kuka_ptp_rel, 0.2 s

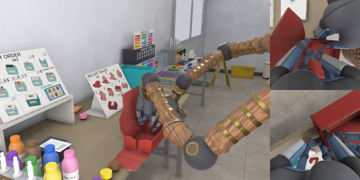R joints 47 78 -113 114 44 -56 61, 690 -110 798, 44 22 -87, 82 30 49, 0, tips 0 20 160, 32 5 190, -1 24 186, -32 4 190. L joints 26 41 -61 99 50 -85 96, 717 -57 855, 20 -48 -86, -70 -68 22, 0, tips 0 -27 160, 32 -5 190, -1 -37 191, -32 -3 190. Torso joints 301. Base. Camera 265 1083 1377, 40 -87 -29, -91 -42 0

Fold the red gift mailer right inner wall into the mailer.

L: PTP_REL {A1 -0.04, A2 -0.60, A3 -0.19, A4 -0.58, A5 -0.51, A6 0.67, A7 -0.55}
L: SET_middle({middle_x 0.0, middle_y 1.0, middle_z 0.1})
